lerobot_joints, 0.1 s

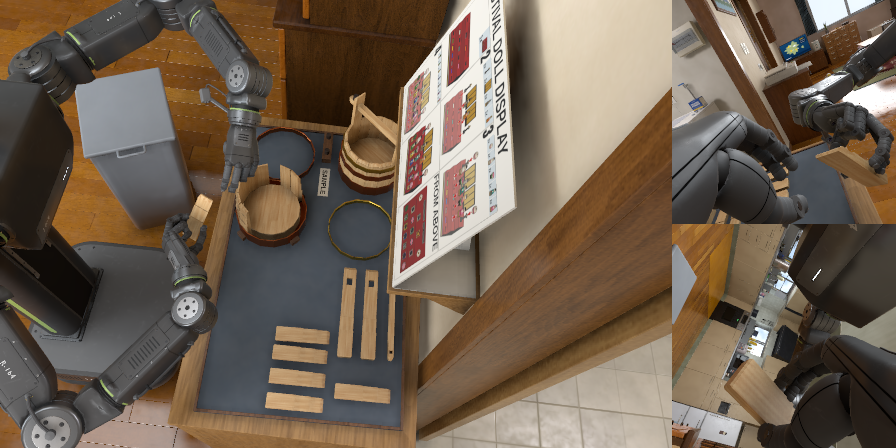R joints 43 46 -52 110 144 -60 -148, 398 -14 196, 26 94 -22, -92 31 25, 26, tips 12 19 104, 20 57 105, 5 58 105, -9 36 47, -18 35 43. L joints 100 49 -93 101 141 -52 -33, 464 54 270, -24 -36 -90, -24 92 -30, 21, tips 12 -23 104, 20 -56 106, 5 -56 105, -9 -34 56, -18 -33 50. Torso joints 620. Base. Camera 669 -494 1183, 2 46 -89, 99 8 6
{"right_j1.pos": 43.2, "right_j2.pos": 46.2, "right_j3.pos": -51.8, "right_j4.pos": 110.3, "right_j5.pos": 143.6, "right_j6.pos": -60.5, "right_j7.pos": -147.7, "right_grip.pos": 33, "right_thumb_x.pos": 12.4, "right_thumb_y.pos": 18.9, "right_thumb_z.pos": 104.1, "right_index_x.pos": 19.9, "right_index_y.pos": 57.5, "right_index_z.pos": 105.4, "right_middle_x.pos": 5.2, "right_middle_y.pos": 58.3, "right_middle_z.pos": 105.1, "right_ring_x.pos": -8.9, "right_ring_y.pos": 35.8, "right_ring_z.pos": 46.8, "right_little_x.pos": -18.3, "right_little_y.pos": 35.1, "right_little_z.pos": 42.5, "left_j1.pos": 100.3, "left_j2.pos": 48.6, "left_j3.pos": -93.0, "left_j4.pos": 101.4, "left_j5.pos": 140.9, "left_j6.pos": -52.1, "left_j7.pos": -33.4, "left_grip.pos": 26, "left_thumb_x.pos": 12.1, "left_thumb_y.pos": -22.6, "left_thumb_z.pos": 104.1, "left_index_x.pos": 19.6, "left_index_y.pos": -56.3, "left_index_z.pos": 105.8, "left_middle_x.pos": 4.9, "left_middle_y.pos": -56.0, "left_middle_z.pos": 104.9, "left_ring_x.pos": -8.6, "left_ring_y.pos": -33.8, "left_ring_z.pos": 55.7, "left_little_x.pos": -17.7, "left_little_y.pos": -32.9, "left_little_z.pos": 49.8, "t1.pos": 619.5, "forward.pos": 0.0, "left.pos": 0.0, "turn_left.pos": 0.0}

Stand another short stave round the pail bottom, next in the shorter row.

{"right_j1.pos": 42.9, "right_j2.pos": 45.7, "right_j3.pos": -51.3, "right_j4.pos": 110.3, "right_j5.pos": 143.5, "right_j6.pos": -60.7, "right_j7.pos": -147.8, "right_grip.pos": 14, "right_thumb_x.pos": 13.5, "right_thumb_y.pos": 30.6, "right_thumb_z.pos": 101.8, "right_index_x.pos": 19.0, "right_index_y.pos": 49.8, "right_index_z.pos": 103.5, "right_middle_x.pos": 4.9, "right_middle_y.pos": 52.5, "right_middle_z.pos": 102.9, "right_ring_x.pos": -9.1, "right_ring_y.pos": 36.0, "right_ring_z.pos": 46.5, "right_little_x.pos": -18.0, "right_little_y.pos": 35.1, "right_little_z.pos": 42.5, "left_j1.pos": 96.8, "left_j2.pos": 41.2, "left_j3.pos": -87.3, "left_j4.pos": 94.1, "left_j5.pos": 147.6, "left_j6.pos": -65.5, "left_j7.pos": -47.2, "left_grip.pos": 27, "left_thumb_x.pos": 12.0, "left_thumb_y.pos": -22.4, "left_thumb_z.pos": 104.1, "left_index_x.pos": 19.5, "left_index_y.pos": -56.2, "left_index_z.pos": 105.8, "left_middle_x.pos": 4.9, "left_middle_y.pos": -56.1, "left_middle_z.pos": 104.9, "left_ring_x.pos": -8.8, "left_ring_y.pos": -33.9, "left_ring_z.pos": 54.7, "left_little_x.pos": -18.0, "left_little_y.pos": -33.0, "left_little_z.pos": 49.1, "t1.pos": 618.3, "forward.pos": -0.1, "left.pos": 0.0, "turn_left.pos": 0.0}
